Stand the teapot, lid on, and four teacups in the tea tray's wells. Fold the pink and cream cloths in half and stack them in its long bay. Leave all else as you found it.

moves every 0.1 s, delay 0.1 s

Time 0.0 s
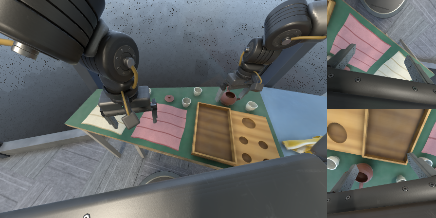C552 R577596342500600500402500483110e626510309 L479577296500600500402500482110e417493300

hold
R500498500 L500498500
R500494500e500494500 L500494500e500494500
R500489500e500488500 L500489500e500489500
R500483500e500483501 L500483500e500483501
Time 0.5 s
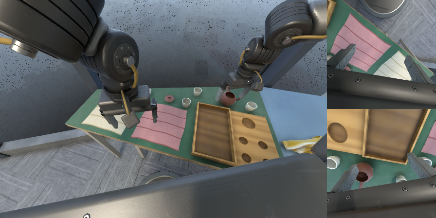C552 R577596342500600500402500483110e626511309 L479577296500600500402500482110e417493299

R500478499e500479500 L499479499e500479500
R499473500e500475499 L500473500e499475498
R500473499e500476499 L500473500e499475497
R500475500e500477499 L500475500e499477499
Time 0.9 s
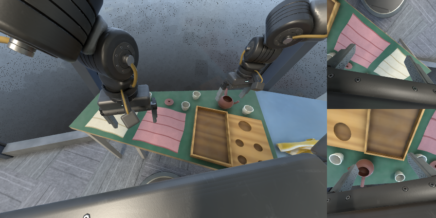C552 R577595342500600500402500483110e626511309 L479576296500600500402500482110e417494299

R500478500e500478500 L500478499e500478500
R500479500e500478500 L500479500e500479500
R500480500e500479500 L500480500e500479500
R500479499e500479500 L500479500e500479500
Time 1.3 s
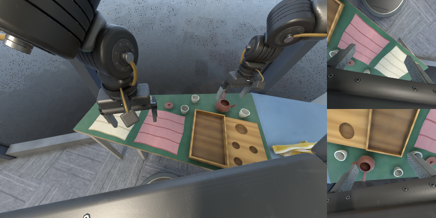C552 R577594342500600500402500483110e626510308 L479575296500600500402500482110e417493298

R500479499e500479501 L500479499e500479501
R499478500e500478501 L500478500e500478501
R500478500e500478501 L499478500e500478500
R500478500e500478500 L500478500e500478500
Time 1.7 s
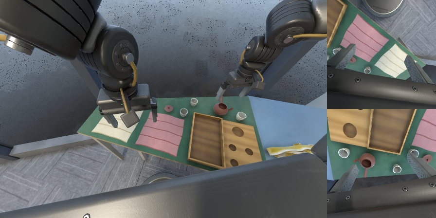C552 R577594342500600500402500483110e626511309 L479576296500600500402500482110e417493299

R500478500e500478500 L500478500e500478500
R500477500e500478500 L500478500e500478500
R500477500e500478500 L500478500e500478500
R500479500e500478500 L500478499e500479500
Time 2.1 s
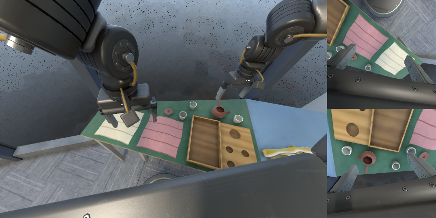C552 R577594342500600500402500483110e626511309 L479576297500600500402500482110e417493299

R500480500e500479500 L500479499e500479500
R500479500e500479500 L499479500e500479500
R499480500e500480501 L500481500e500480501
R499485499e500482502 L500486500e501483504
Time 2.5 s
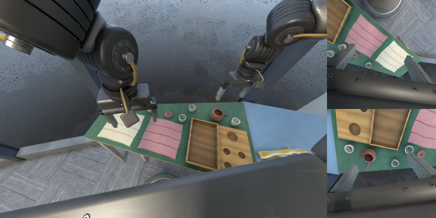C552 R577594342500600500402500483110e626511308 L478576296500600500402500482110e417493299

R500492499e500489502 L500492500e501489503
hold
hold
hold
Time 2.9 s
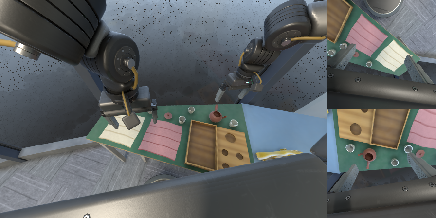C552 R577596342500600500402500483110e626510309 L479578296500600500402500482110e417493300

hold
hold
R503509504500499500500 L491509504500494500500
R507520510500497500500 L483521509500487500500
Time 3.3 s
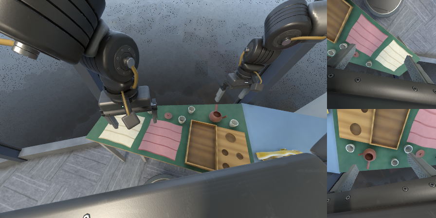C552 R577596342500600500402500482110e626510309 L478578297500600500402500482110e417493300

R512532516500495500500 L475533516500480500500
R514540520500494500500 L470539522500476500500e477524509
R516545521500493500500e504532512 L467543523500473500500e475522506
R517545520501493500500e504534512 L466542521500473500500e474526506
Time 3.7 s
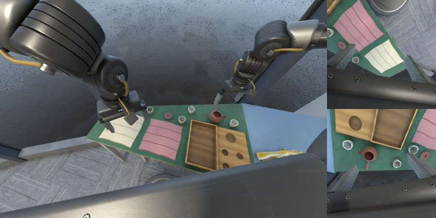C552 R582610348500600499403500475110e627518312 L468592303500600500411500454110e410501303

R517544520501493500500e504536510 L465542515500473500500e471532507
R517544520501493500500e502535510 L463543511501473500500
R517545520500493500500e501536509 L460543507501473500500
R516544521501493500500e498533509 L460542504500473500500
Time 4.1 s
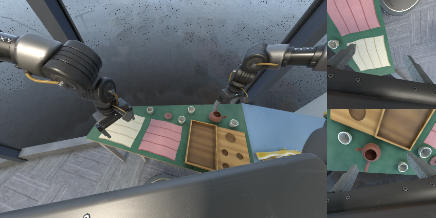C552 R589629357500600500406500466110e628532318 L453610309500600500436500423110e398514306

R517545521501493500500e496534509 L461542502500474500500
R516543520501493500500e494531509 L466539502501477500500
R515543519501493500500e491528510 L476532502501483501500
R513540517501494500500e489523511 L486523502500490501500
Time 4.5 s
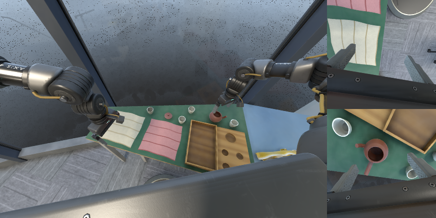C552 R596648365500600499410500456110e627546321 L438627310500600500466500406110e385529303

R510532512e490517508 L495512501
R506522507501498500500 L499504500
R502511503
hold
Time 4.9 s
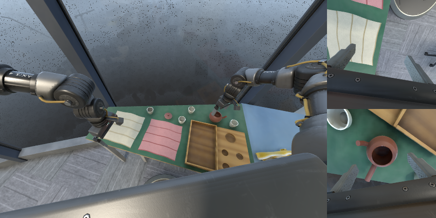C552 R600660369500600500412500452110e622554325 L435632311500600500472500404110e382535303

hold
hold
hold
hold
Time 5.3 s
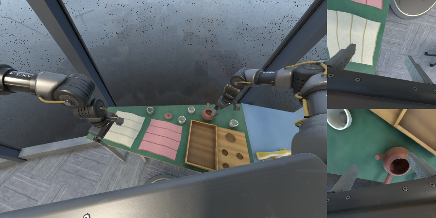C552 R600660370500600500412500452110e622554325 L435631311500600500471500404110e382535303

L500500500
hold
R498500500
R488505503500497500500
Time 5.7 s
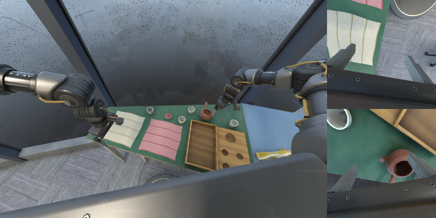C552 R600660370500600501412500452110e622554325 L435631311500600500471500404110e382535303

R476512507499494500500
R466521511499491500500
R462528513500491500500
R474530508500494500500
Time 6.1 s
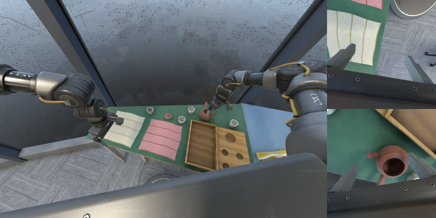C552 R589666373500600500417500444110e615558330 L435631311500600500471500404110e382535303

R490529503
R500523500
R501516500
R501509500501500500500
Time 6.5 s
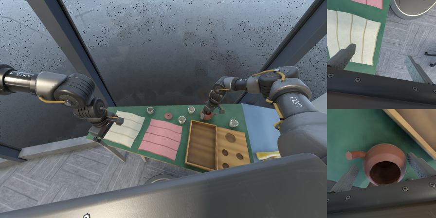C552 R584677374500600499419499441110e607567333 L435631311500600500471500404110e382535303

R500506500
R499502500
hold
R500499500500500500474
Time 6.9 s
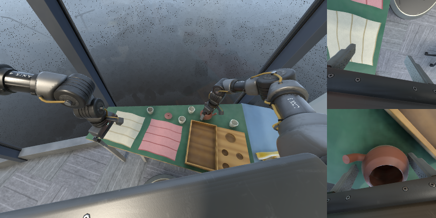C552 R585680374500600500419500441110e606569333 L435632311500600500471500404110e382535303

R501499500
hold
hold
hold
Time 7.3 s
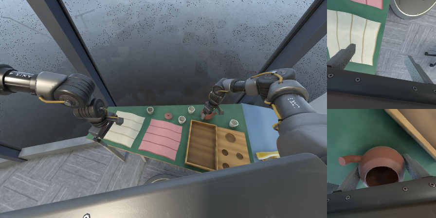C552 R585679374500600500419500441090e606569333 L435632311500600500471500404110e382535303

hold
R501489499500500500492e504489500
R503477495500499500500e512480497
R510468484500498500500e525473490
R518466472500497500500e536474482
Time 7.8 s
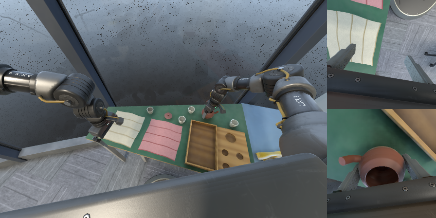C552 R586673373500600500420500440090e608564333 L435631310500600500471500404110e382535303

R524474463500496500500e543485473
R528485458500495500500e544494467
R530494456499494500500e540497466
R530498455499494501500e538500463
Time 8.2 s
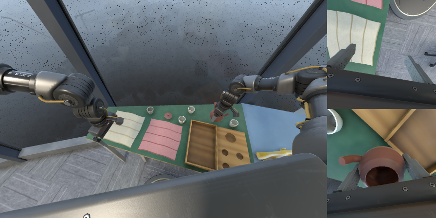C552 R596664358500600500424501435090e625557323 L435631311500600500471500404110e382535303

R529499455500494501500e536504460
R530499455500495500500
R529501457500495500500
R526502461500495500500
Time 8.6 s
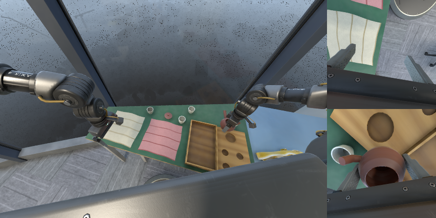C552 R609664340500600500429500429090e641557306 L435631311500600500471500404110e382534303

R519506471
R511508482500498500500
R505506492
R501502498
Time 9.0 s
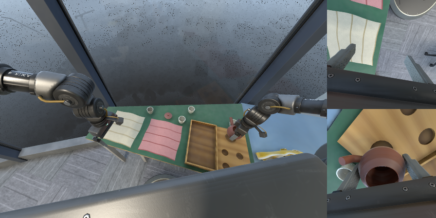C552 R616667329500600500432500426090e648558295 L435631311500600500471500404110e382535303

hold
hold
hold
R501507498
R502515496
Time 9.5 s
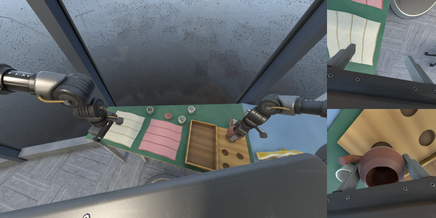C552 R616667329500600500432500426090e648558294 L435631311500600500471500404110e382534303

R502518496
R501516498
R501512499
R500509499
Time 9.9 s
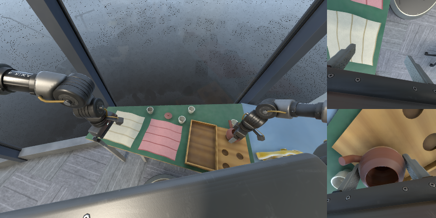C552 R616674328500600500432500426090e647561296 L435631311500600500471500404110e382534303

R499505500
R500504500500500500520
hold
hold
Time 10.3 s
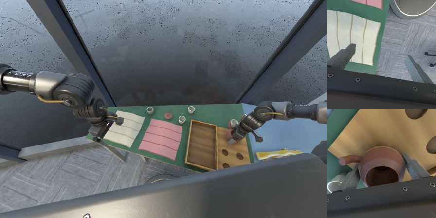C552 R617677328500600500433500426090e646562297 L435631311500600500471500404110e382534303

hold
hold
hold
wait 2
R499488500
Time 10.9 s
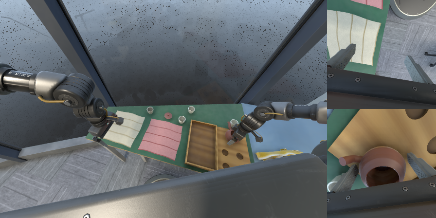C552 R617677328500600500433500426110e646562297 L435631311500600500471500404110e382534303

R499474500
R497459501
R494452502500500499495
R485453507
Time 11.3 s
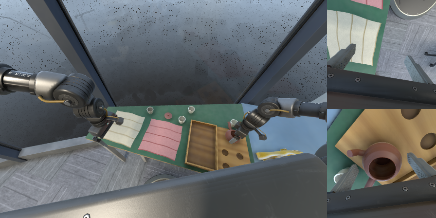C552 R616667328500600500433500426110e649559293 L435631311500600500471500404110e382534303

R474462512499500500489
R462478517
R453492521499500500493
R449499523
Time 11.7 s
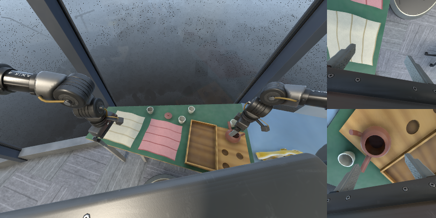C552 R607652332500600500432500426099e647554297 L435631311500600500471500404110e382535303

R450500523500500500493
R449500523
R449500522500500500493e461501541
R450500522e458498539
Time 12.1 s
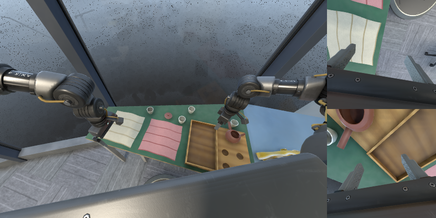C552 R586652341500600500432500426085e633556315 L435631311500600500471500404110e382534303

R449500523500500500493
R449499523
R449499523501500500494
R450500522
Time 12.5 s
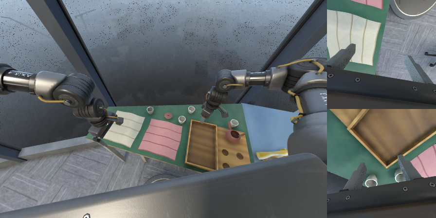C552 R565652350500600500432500426071e615556330 L435631311500600500471500404110e382534303

R450500522500500501493
R451500522
R450500522500500500493
R449500523e445500515
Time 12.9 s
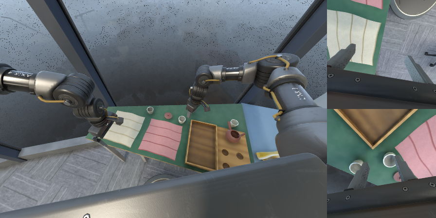C552 R544652359500600499432499427058e595557340 L435631311500600500471500404110e382534303

R449501523501499500493e444500512
R450505522e445505508
R452512521501500500497e443511504
R460523518e448516499
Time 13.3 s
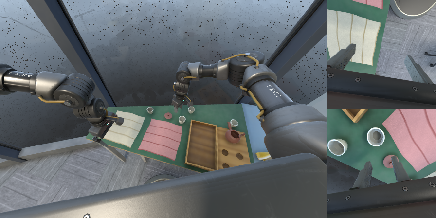C552 R523653369500600500433500426044e572559344 L435631311500600500471500404110e382535303

R469531514
R482530509
R493523504
R500513501
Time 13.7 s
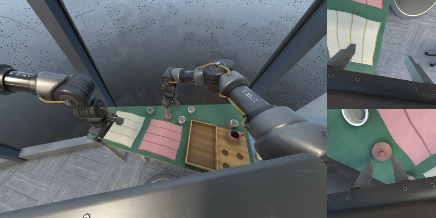C552 R509664374501600500432500426041e553567343 L435632311500600500471500404110e383535303

hold
hold
hold
hold
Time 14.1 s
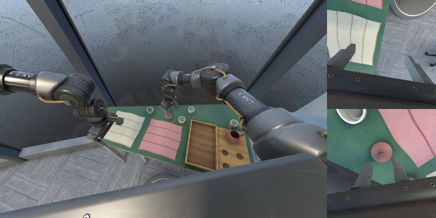C552 R509667375500600500432500426041e552569342 L435631311500600500471500404110e382535303

R501510500
R502520500
R501524499499500501500
R501521500
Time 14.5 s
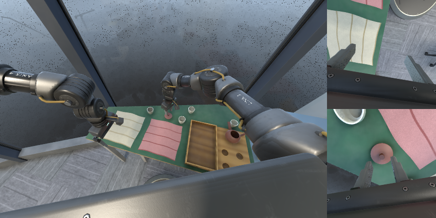C552 R509671375500600500432500426041e551572342 L435631311500600500471500404110e382535303

R500517500
R500512499
R500507500
R500505500
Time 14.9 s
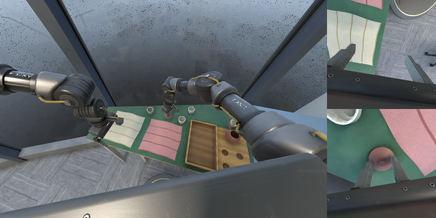C552 R510678374500600499432499426041e549577340 L435631311500600500471500404110e382535303

hold
hold
hold
R500499500500500500468
hold
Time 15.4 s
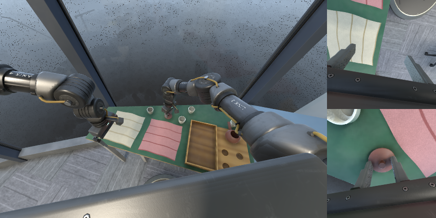C552 R510680374500600499432499426041e548578339 L435631311500600500471500404110e382535303

R500500500
hold
hold
hold
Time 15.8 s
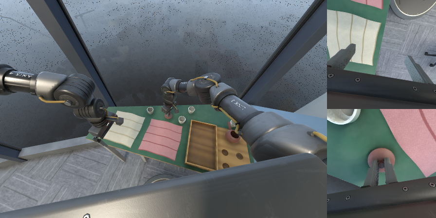C552 R509680375500600499432499426014e548578339 L435631311500600500471500404110e382535303

hold
R500500500500500500494
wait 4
R501487499
R504472498
R513459495
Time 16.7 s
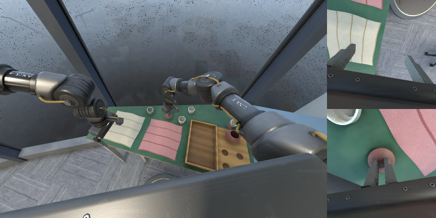C552 R510676374499600500432499426014e549577340 L435632311500600500471500404110e382535303

R522453490500500500500e541465511
R533457486e550466507
R542465481
R548476478
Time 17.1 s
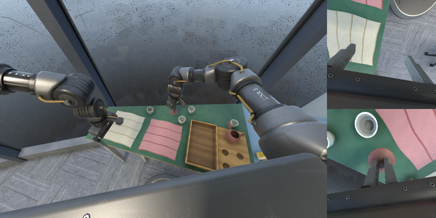C552 R520659370500600500432500426014e565564344 L435631311500600500471500404110e382535303

R553484477
R554492477
R555496476e555494484
R554499475e551494482
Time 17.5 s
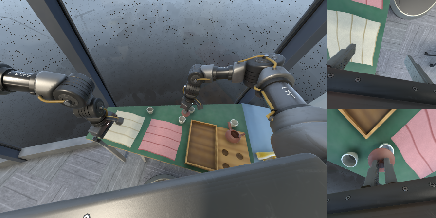C552 R541653361500600500432500426014e589558341 L435631311500600500471500404110e382535303

R553500476
R553500476
R554499476
R553500476
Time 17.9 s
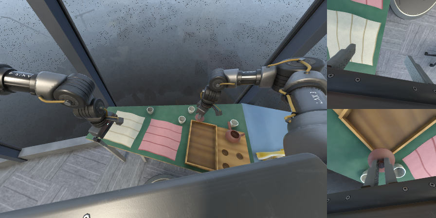C552 R564653352500600500432500426014e611557332 L435631311500600500471500404110e382535303

R553500476
R553500477
R553500477e539496460
R553500476e537496457
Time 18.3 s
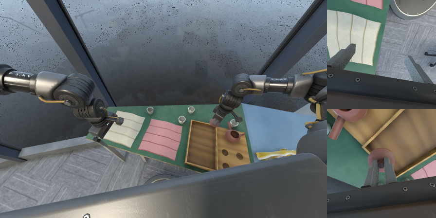C552 R586653342499600500433499426014e631557318 L435631311500600500471500404110e382535303

R552500476e534497455
R551501477e531498454
R548502479
R536506484
